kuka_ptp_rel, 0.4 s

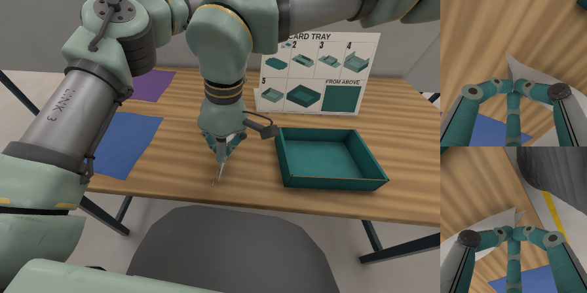R joints 125 6 -102 110 -84 87 127, 350 43 965, 0 0 -100, -54 84 0, 0, tips 0 -9 144, 5 3 143, -6 4 143. L joints 109 4 -106 45 -104 114 -115, 625 58 965, 0 0 -100, -45 -89 0, 3, tips 0 10 144, 7 -4 144, -8 -5 144. Torso joints 240. Base. Head 9 49. Camera 104 12 1273, 65 10 -75, 15 -99 0

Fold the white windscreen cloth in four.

R: PTP_REL {A1 -0.14, A2 -0.35, A3 -0.01, A4 -0.21, A5 -0.07, A6 -0.11, A7 0.19}
L: PTP_REL {A1 -0.11, A2 0.19, A3 -0.04, A4 0.04, A5 -0.02, A6 -0.13, A7 -0.09}
L: GRIP(0.0)
